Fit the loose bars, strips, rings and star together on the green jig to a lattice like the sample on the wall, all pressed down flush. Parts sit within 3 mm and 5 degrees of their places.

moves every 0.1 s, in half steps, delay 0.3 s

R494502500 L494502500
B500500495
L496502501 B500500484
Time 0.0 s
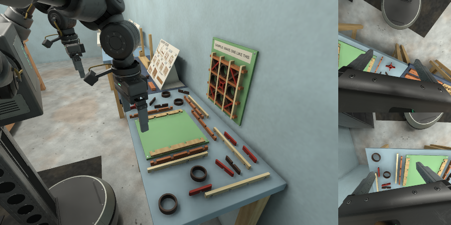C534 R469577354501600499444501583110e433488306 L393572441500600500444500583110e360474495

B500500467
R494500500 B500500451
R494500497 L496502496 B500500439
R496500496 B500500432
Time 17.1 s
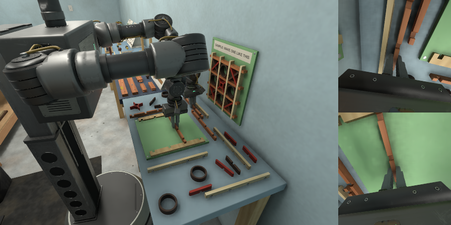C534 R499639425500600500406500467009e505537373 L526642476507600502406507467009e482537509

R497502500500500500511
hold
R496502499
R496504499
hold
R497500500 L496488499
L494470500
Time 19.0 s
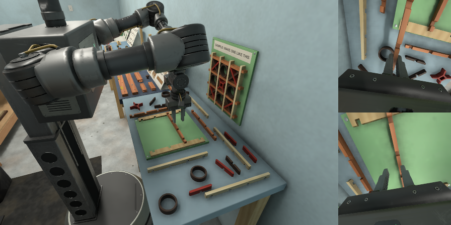C534 R505630426500600500406500466032e505531372 L499623480505600501406505467009e471521526

R583500519 L431502413500500503500
R564500513 L437500396500500503500
R534502506 L443500379499500504500e538502379
L447502364
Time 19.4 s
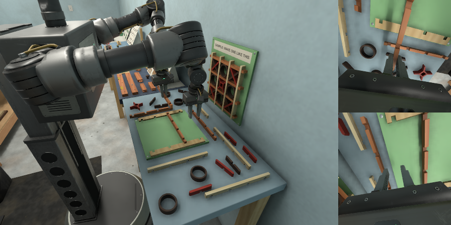C534 R525628431499600500406499467032e503531378 L483621470504600501406504467009e474519520

L453502350
R494500497500502500500 L457500340499500501500
L467500353
L477500382499500501500
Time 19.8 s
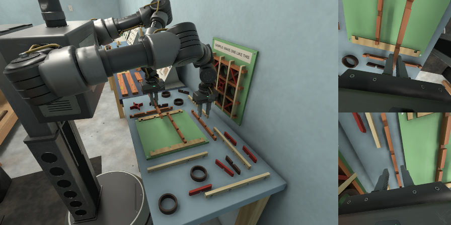C534 R534628433499600500406499466032e502532384 L472621445502600500406502467009e482518493

R496502499 L486500432499500501500e495506452
L495502475e497502486
L499502499
hold
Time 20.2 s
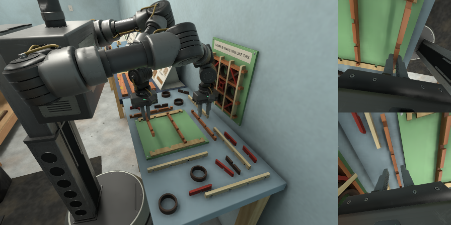C534 R534628433499600500406499467032e502532384 L465621415501600501406501467009e483521463

hold
hold
hold
R496502496
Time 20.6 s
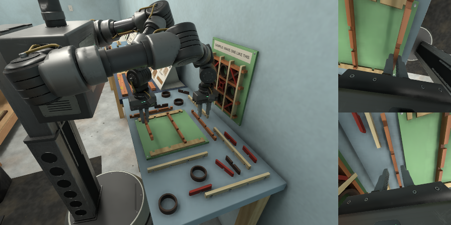C534 R534628433499600500406499467032e502532384 L465621412500600500406500467009e482520460

hold
hold
R493522499499500499492 L499526499
R492542497 L499550499
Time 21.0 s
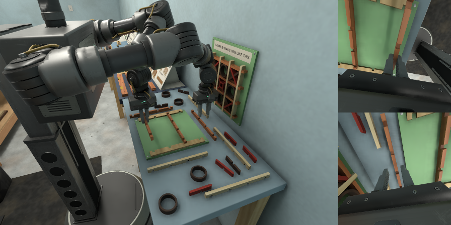C534 R534628433499600500406499467032e502532384 L465621412500600500406500467009e482520460

R493552499500500500500 L499558499
R497550497 L499552499
R497540497 L497542500
R494530497 L497534500e508542514
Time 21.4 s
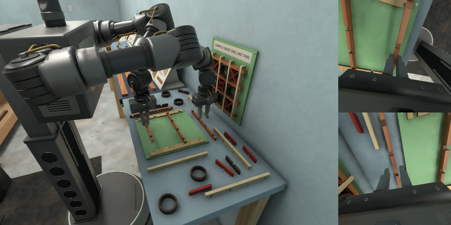C534 R534632433500600499406500467024e502535385 L465626412500600500406500467009e483525459

R494518497 L497526500e508540517
R494512497500500500476e494530511 L497520500e506538517
R496506499 L497516500
L496516499
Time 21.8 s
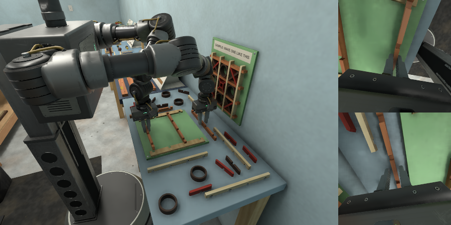C534 R534641433500600500406500467024e502542386 L465635412500600500406500467009e484533458

L497514500
L497512500
L497508500
R496502496 L497504500
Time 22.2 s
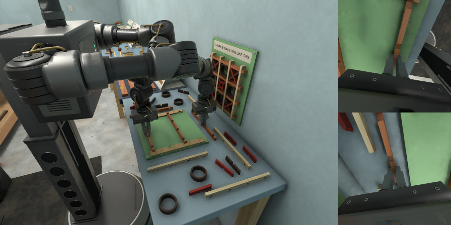C534 R534642433500600500406500467010e502544386 L465639412500600500406500467009e485539459

L497502500
hold
hold
L497502500500500500511
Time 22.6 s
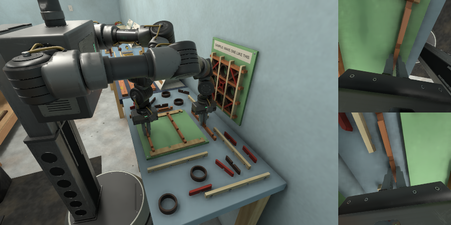C534 R534642433500600500406500467009e502544385 L465639412500600500406500467009e485539459

hold
hold
hold
hold
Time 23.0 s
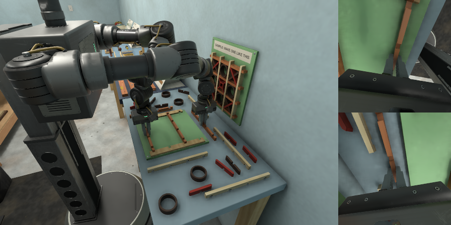C534 R534642433500600500406500467009e502544385 L465639412500600500406500467016e485539459

L497500500
L497498500
L499494499
L499484499
L497470500
L497468503500498500500
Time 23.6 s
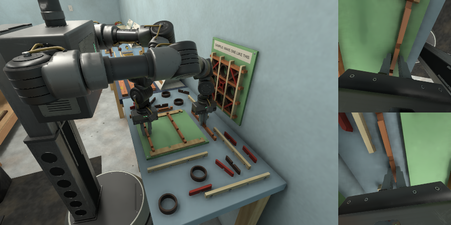C534 R534642433500600500406500467009e502544385 L465639412500600500406500467020e485539459

L497476506500494500500
L498486518500482500512
L498488538500466500500
L500488557500452500500
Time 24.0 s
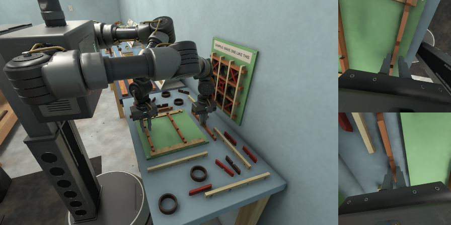C534 R534642433500600500406500467009e502544385 L465633412500600500406500466020e485535460

L500486568500440500500
R496492499 L500488574500434500500
R496474499 L500488576501432501500
R489454497 L500492576501432501500
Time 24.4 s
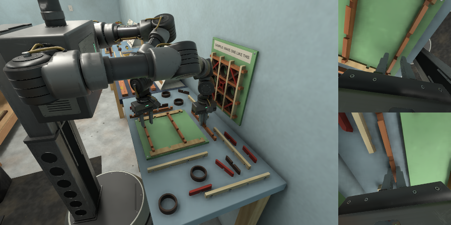C534 R534642433500600500406500467009e502544385 L465630421500600499419500442032e486533468

R476438496 L498498575500432500500e494494588
R443444491 L498500575501432499500e491498588
R395464485 L498500575503432500500e488502590
R393484485500498500500 L498502575501432501500e482502593
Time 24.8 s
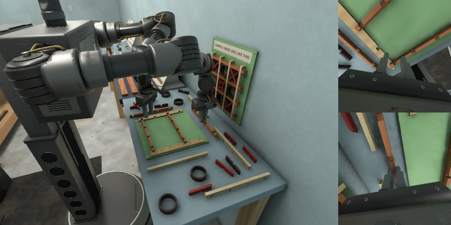C534 R533635433500600500406500467009e502540384 L466628437500600499456499410032e486531484

R438494491 L498502575500430500500
L498502566500440500500
L500502551500454500500
L500502531501472501500
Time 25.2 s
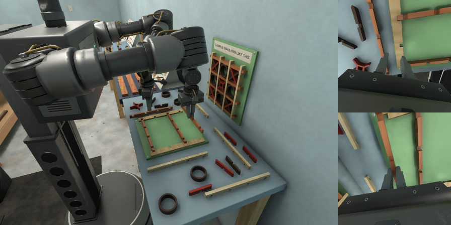C534 R516628430501600501406501466009e505533375 L466628453500600500505500400032e483530501

L497502511503488500500
hold
hold
hold
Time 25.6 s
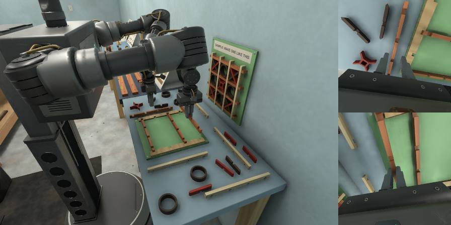C534 R516628430500600500406500466009e505533375 L466628463500600499533500406032e479530513

hold
hold
R496502501
hold
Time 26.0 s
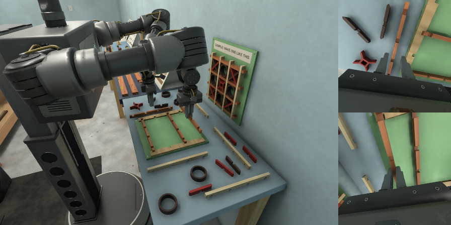C534 R516628430500600500406500466009e505533375 L466628463500600500534500406032e479530513

hold
hold
R499516499 L496520499500500500492
R499532499 L496542499
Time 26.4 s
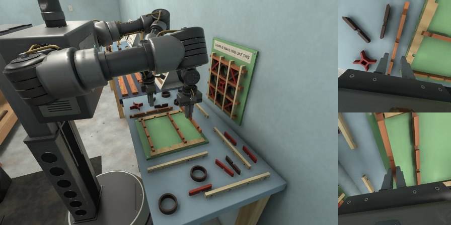C534 R516629431500600500406500466009e505533375 L466628463500600500534500406032e479530513

R497540500 L496552499
R497536500 L499550499
R496526499 L497540500
R496518499 L497530500
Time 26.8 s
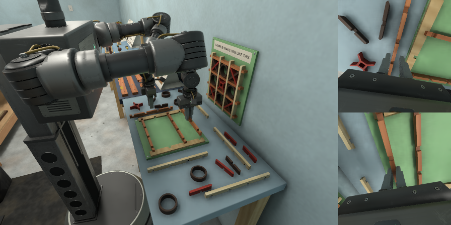C534 R516633431500600500406500466009e505536375 L466633462500600500534500406024e480534513

R496514499 L496520499
R496514499 L497514497499500499476
R499514499
R499514499 L497502500
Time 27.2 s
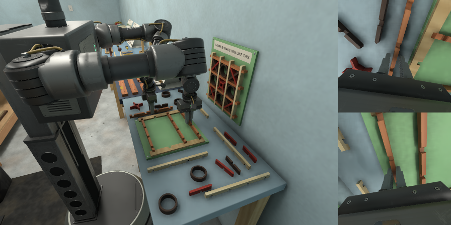C534 R516638431500600500406500466009e505540376 L466641463500600500534500406024e480543513

R499508499
R499504499
Re496500510
hold
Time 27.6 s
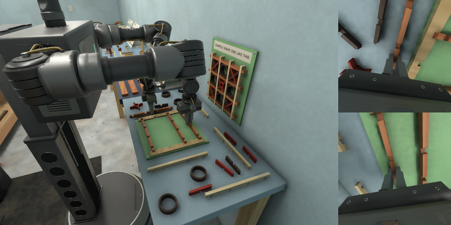C534 R516639431500600500406500466009e505541376 L466642462500600500534499406009e480545513

hold
hold
R499500499
hold
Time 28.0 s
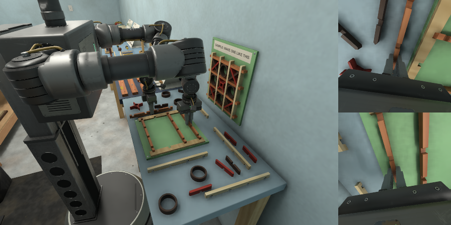C534 R516639431500600500406500466009e505540377 L466642462500600499534499406009e480545513

hold
hold
R496502499500500500511 L497482500
L499464499
L499448496500498500500
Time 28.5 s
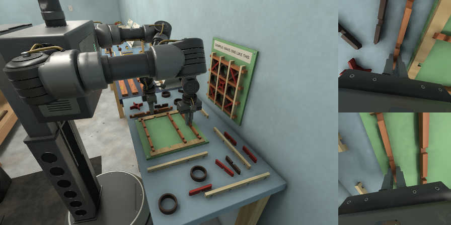C534 R516639431500600500406500467009e505540377 L466642462500600500534499406009e480545513

L499444490501492501500
R497496500 L504454476501478501500
R497490500 L510468462500464500500
R497476497 L514472449500452500500
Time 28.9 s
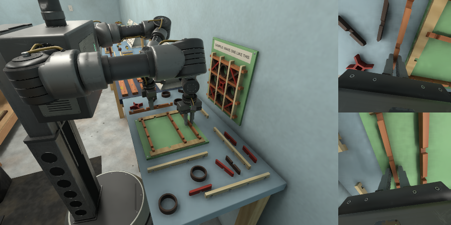C534 R516639431500600500406500467020e505540377 L466635462500600499534499406009e480539513

R497468497 L516470445500446500500
R500470494 L517468441500442500500e507470453
R507480487500500500512 L516472442500442500500
R531484466 L517480441500442500500
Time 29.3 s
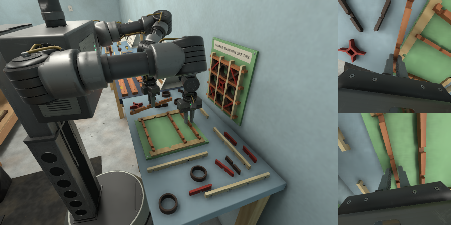C534 R516636431500600500406500467020e505539376 L469626454500600500559500420009e482531507

R556484445 L517492441500442500500
R574482427 L519500439500440500500
R584482417 L519502439500440500500
R587488414 L517502441499442499500
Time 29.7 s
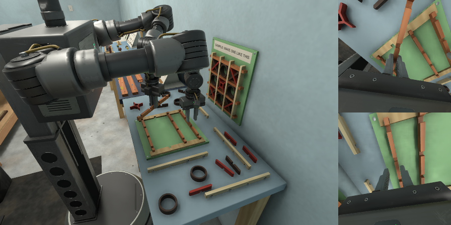C534 R521631426500600500406500467033e505535373 L473621442500600500587500451009e484525496

R587494414e503504480 L516500442499442499500
R587500411e501508493 L517500444500440500500e500494452
R583500416499500499500 L517500444500444500500e496484445
R564500431 L513502453500454500500e497492460
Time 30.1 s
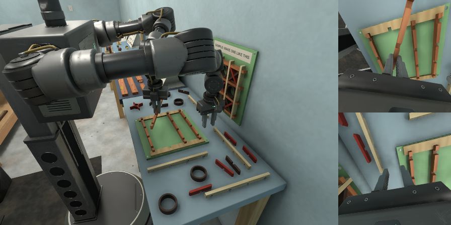C534 R539628410499600500406500467032e507532362 L478621430500600500600500492009e485527485

R543500452 L507500468499468499500e500506480
R520502475 L503500486499482499500
hold
L497502500
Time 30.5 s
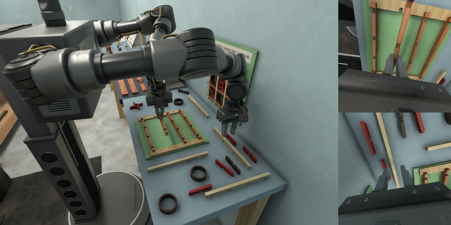C534 R555628394499600500406500466032e507532358 L482621419499600500596501529009e485525474

hold
R494504497500500500492 L496506499
R493522499 L496526499
R492542500 L497548500
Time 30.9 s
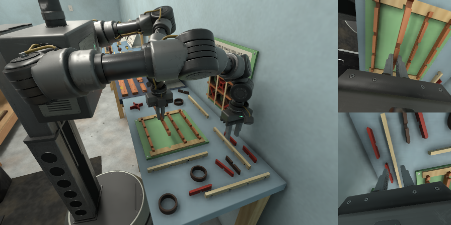C534 R558628392500600500406500466032e508533358 L482621418500600499594500534009e485525473

R492552500 L497556500
R493550499e500558528 L499552499
R492540497e500554525 L497544500
R492530497e497548525 L497536500
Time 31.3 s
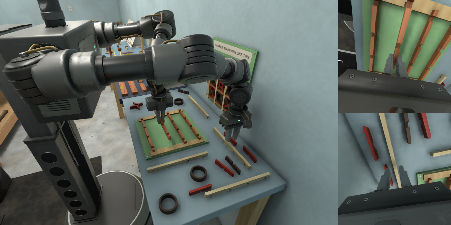C534 R557633393500600500406500466024e508536359 L482627418500600500594500533009e486530472

R492518497 L497526500
R492512497500500500476 L497518500
R493506499 L497514500
L497514500
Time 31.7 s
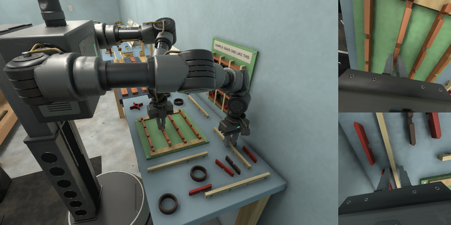C534 R557640392500600500406500466024e508544360 L482635418500600500594500533009e486537471

L497516500
R493502496 L496518499
L497508500
L497504500
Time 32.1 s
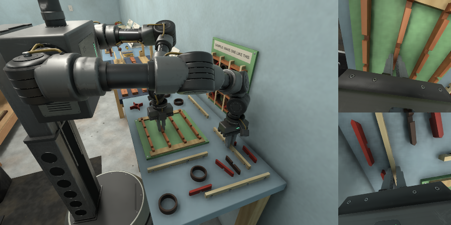C534 R557642393500600500406500466010e508545360 L482639418500600499594500533009e486539471

hold
L497504500500500500500
R494502497
hold
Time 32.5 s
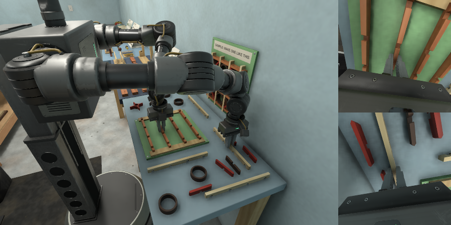C534 R557642393500600500406500466009e508545360 L482639418500600500594500533009e486540470

hold
hold
R494502497
hold
R494502497
hold
hold
L497500500
hold
hold
hold
L497502500500500500511
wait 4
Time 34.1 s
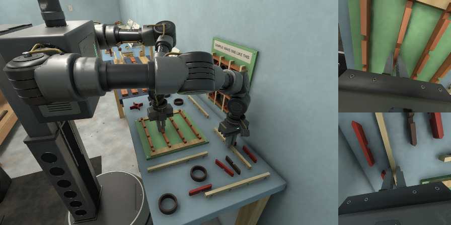C534 R557642392500600500406500466009e508545360 L482639418500600500594500533009e486540470

hold
R494496497 L497500500
R494478497 L497496500
R492460500 L497488500
R487446501500496500500 L497472500
R475450505500486500500 L497464500
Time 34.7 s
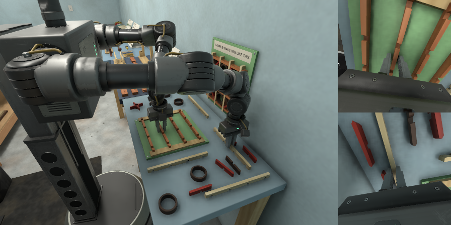C534 R557642392500600500406500466009e508545360 L482639418500600500594500533020e486540470

R453472512500470500500 L503470506
R431494521499454501500 L514478520501500496512
R414502526499442501500 L534474545501500493500
R404502530500434500500 L555464570504500490500
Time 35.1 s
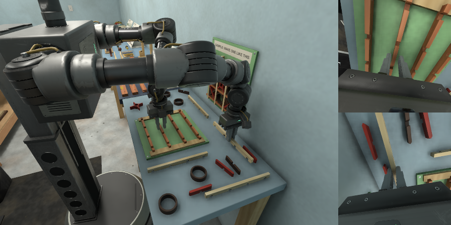C534 R556632393500600500407500462009e508537357 L482634418500600500594500533020e486536471

R399500532501432501500 L569456590504500487500
R401500533500432503500e497482514 L576456597506500486500e490456581
R401502530499434501500 L579468600506500486500e487466578
R401502530500432500500 L580484601506500486500e487484575
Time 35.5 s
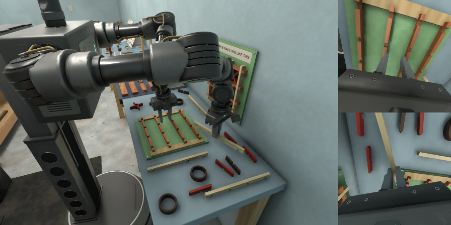C534 R540631398501600500429500429009e508532351 L489628427504600501594495533032e486530479

R399502532501432501500 L580494601504500484500e485494573
R401500533500432503500 L580498601504500484500
R401500533499432501500 L579500600507500484500
R409500531500438500500 L572500592506500486500
